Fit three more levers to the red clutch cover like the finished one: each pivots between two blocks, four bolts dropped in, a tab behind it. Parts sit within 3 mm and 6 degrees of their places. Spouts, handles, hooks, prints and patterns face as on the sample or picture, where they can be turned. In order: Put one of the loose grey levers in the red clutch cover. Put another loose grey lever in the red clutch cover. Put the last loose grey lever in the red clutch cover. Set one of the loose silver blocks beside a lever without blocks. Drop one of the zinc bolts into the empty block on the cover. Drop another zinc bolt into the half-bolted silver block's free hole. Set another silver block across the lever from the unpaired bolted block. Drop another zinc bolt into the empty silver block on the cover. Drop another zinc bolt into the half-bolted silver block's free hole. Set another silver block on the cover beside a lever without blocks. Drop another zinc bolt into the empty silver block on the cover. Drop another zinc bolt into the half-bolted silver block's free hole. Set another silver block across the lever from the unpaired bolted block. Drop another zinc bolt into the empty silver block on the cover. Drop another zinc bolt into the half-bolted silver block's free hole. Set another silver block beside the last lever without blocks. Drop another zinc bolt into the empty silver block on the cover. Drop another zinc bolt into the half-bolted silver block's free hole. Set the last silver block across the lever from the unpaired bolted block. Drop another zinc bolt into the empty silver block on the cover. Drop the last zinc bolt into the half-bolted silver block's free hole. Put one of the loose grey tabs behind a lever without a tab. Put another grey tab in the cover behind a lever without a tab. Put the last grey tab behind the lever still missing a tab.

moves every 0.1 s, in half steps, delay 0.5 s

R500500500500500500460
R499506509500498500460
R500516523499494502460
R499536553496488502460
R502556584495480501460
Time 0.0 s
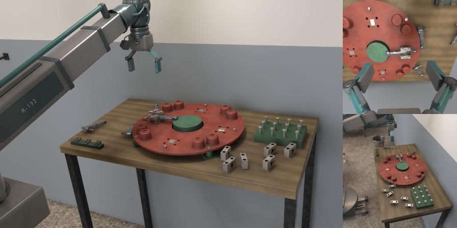C523 R469594564500600500410500545096e454545545

R502574612492474502500
R502586628492470502500
R500592634491466504500
R501594637491466504500
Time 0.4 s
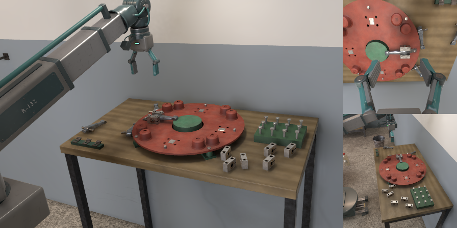C523 R469595565500600500410500543069e454546546

R501594637490464501500
R501594637490464501500
R500596639490464501500
R501600637490466501500
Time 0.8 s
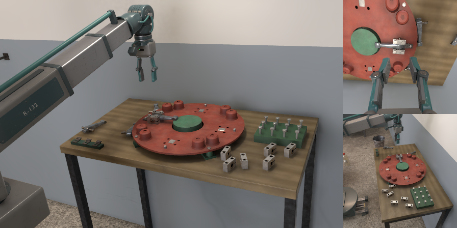C523 R469606582499600495405500531036e456554561

R501612630491468499500
R501626617493472500500
R500620591496478500500
R501598558
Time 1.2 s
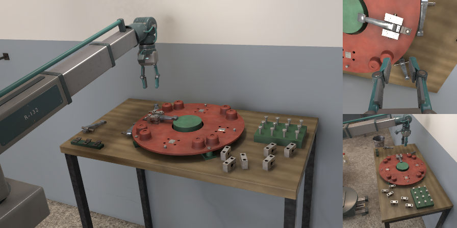C523 R469620603499599490401500512036e457566584

R501564531
hold
R500514504
hold
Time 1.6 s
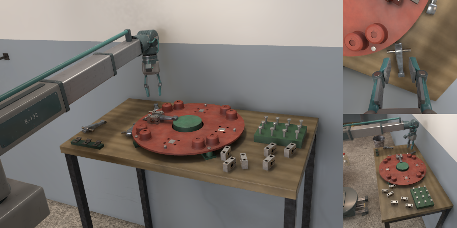C523 R469637622501599484400500496036e457580607

hold
hold
hold
R500504496
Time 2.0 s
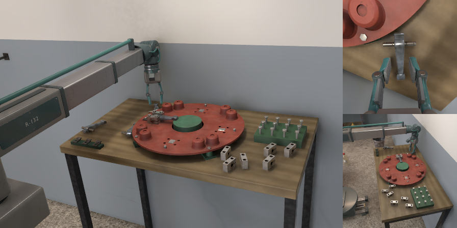C523 R469648628501599484400500492036e457592614

R500510493
R501522491
R500530493
R501532494
R500526496
hold
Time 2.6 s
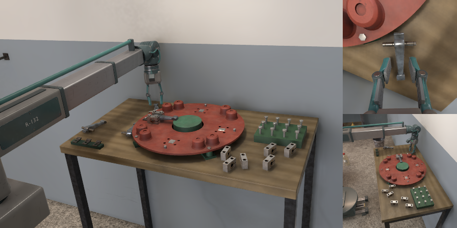C523 R469648628501599484400500492036e457592614

R501508498
hold
R500502500500500500474
hold
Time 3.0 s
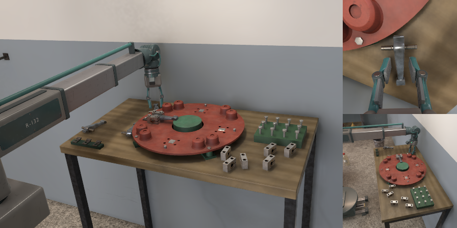C523 R469652626501599484400500492036e457596613

hold
hold
hold
hold
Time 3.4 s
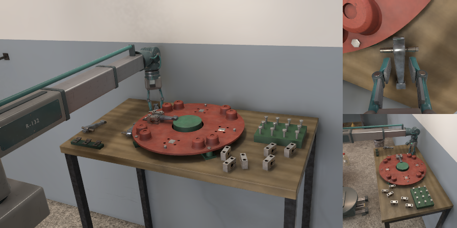C523 R469654626501599484400500492036e457597613

hold
hold
hold
hold
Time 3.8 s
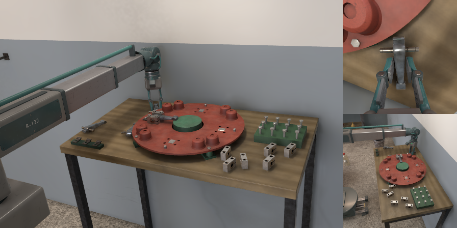C523 R469654626501599484400500492019e457597613

R500478500
R499454497
R504418481500502500500
R510396459502506501500
R521396417504514500500
R530412376506522501500
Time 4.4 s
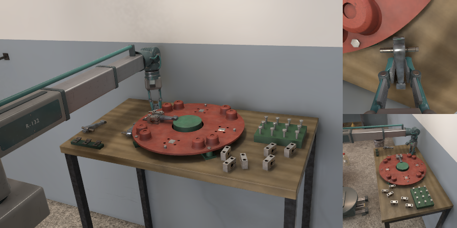C523 R469654626501599484400500492019e457597613

R538442344507530500500
R542468330509534501500
R543488324510534499500
R544496322510534499500
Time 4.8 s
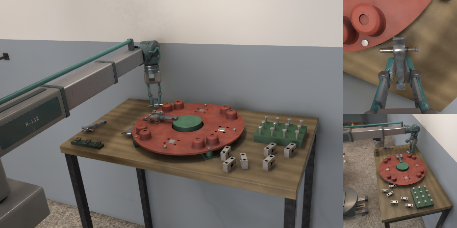C523 R470645624501599484400500492019e458589611

R544498322509536496500
R544498322509536496500
R544498322509536496500
R543500324508534498500
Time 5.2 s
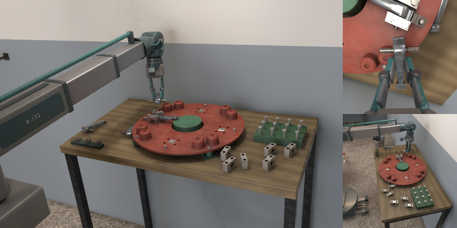C523 R475634604499599488400500506019e462579589

R540506336508530498500
R534514358506526497500
R525526399504518498500
R515532439
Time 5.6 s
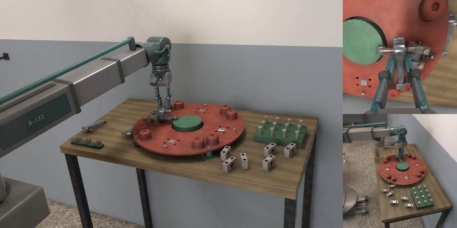C523 R482634576499600494403500524019e467579560

R507528472
hold
hold
hold
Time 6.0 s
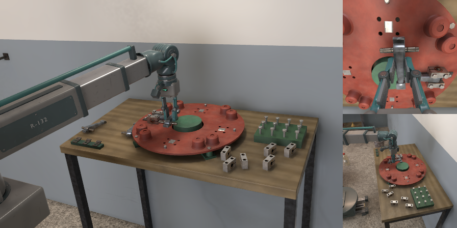C523 R488634551499600499408499540019e471580534

hold
R500504500
R498508499
R498518499
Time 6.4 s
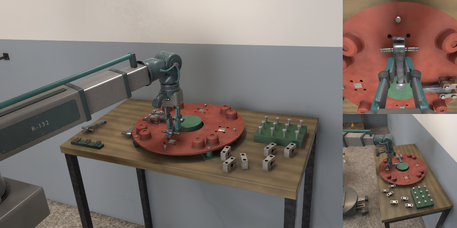C523 R490639543500600500410500544019e471584527

R498526499
R500526500
R500520500
R500512500
hold
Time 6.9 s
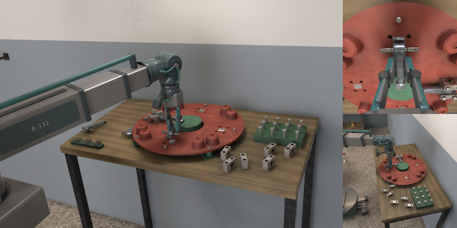C523 R490640543500600500410500544019e471584527

hold
hold
R500500500500502500513
hold
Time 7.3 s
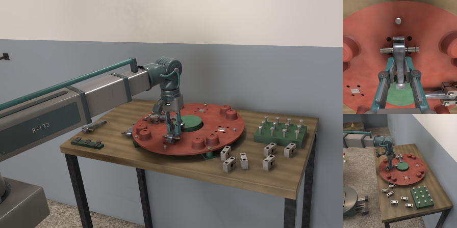C523 R490644543500600500410500544019e471588526

hold
hold
hold
hold
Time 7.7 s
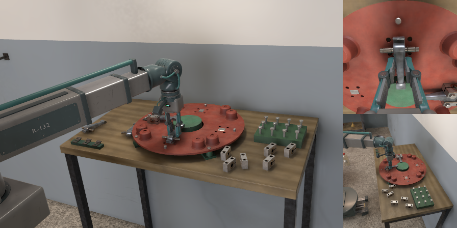C523 R490644543500600500410500544019e471588526

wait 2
R500482500
R496464502500500500504
R479454513
R453456528497502501500
